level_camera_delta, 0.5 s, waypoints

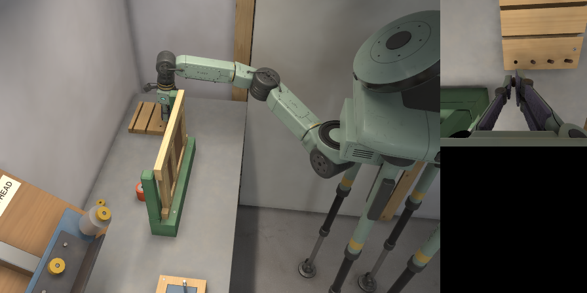R -202 973 1135, -8 100 -1, 15 2 99, 6. Base. Camera 1059, 1 71 71, 100 -1 0

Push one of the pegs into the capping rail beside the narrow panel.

R502498500500500501494 B407489500
